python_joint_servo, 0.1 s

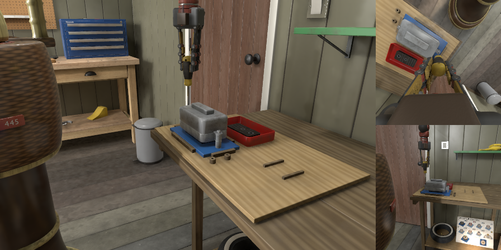R joints -60 23 33 83 1 40 136, 326 525 251, -1 0 -100, -97 -24 1, 31. Torso joints 396. Base. Camera 956 -169 377, -63 69 -34, 74 67 0
arm.servo_j([-1.055, 0.408, 0.580, 1.452, 0.011, 0.700, 2.374])
arm.gripper.move(0.031)
torso.move(0.396)
base.move(0.000, 0.000, 0.000)

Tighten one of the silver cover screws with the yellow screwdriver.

arm.servo_j([-1.057, 0.397, 0.579, 1.459, -0.001, 0.703, 2.203])
arm.gripper.move(0.022)
